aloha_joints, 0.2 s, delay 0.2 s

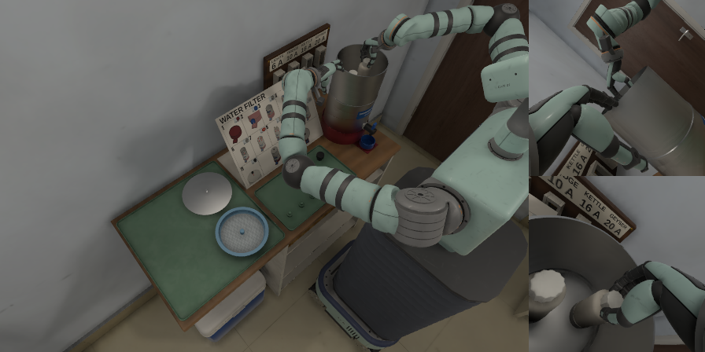R joints 89 72 -79 110 92 -93 113, 526 -259 1118, -1 2 -100, 92 -40 -1, 23, tips 13 22 104, 17 57 105, 3 58 105. L joints 69 26 -45 71 131 -58 -39, 533 -85 1128, 2 -58 -81, -4 81 -58, 81, tips 13 10 103, 18 -84 106, 4 -89 105. Torso joints 324. Base. Camera 31 680 1870, 41 -37 -83, -67 -75 0
[1.198, 0.452, -0.781, 1.235, 2.290, -1.019, -0.678, 1.00, 0.013, 0.010, 0.103, 0.018, -0.084, 0.106, 0.004, -0.089, 0.105, 1.555, 1.256, -1.380, 1.913, 1.603, -1.629, 1.974, 0.29, 0.013, 0.022, 0.104, 0.017, 0.057, 0.105, 0.003, 0.058, 0.105, 0.324, 0.000, 0.000, 0.000]

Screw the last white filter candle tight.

[1.201, 0.452, -0.790, 1.234, 2.282, -1.020, -0.673, 0.86, 0.013, 0.011, 0.103, 0.017, -0.074, 0.107, 0.004, -0.090, 0.105, 1.626, 1.187, -1.453, 1.873, 1.698, -1.817, 2.284, 0.10, 0.016, 0.032, 0.102, 0.017, 0.048, 0.102, 0.004, 0.055, 0.104, 0.324, 0.000, 0.000, 0.000]
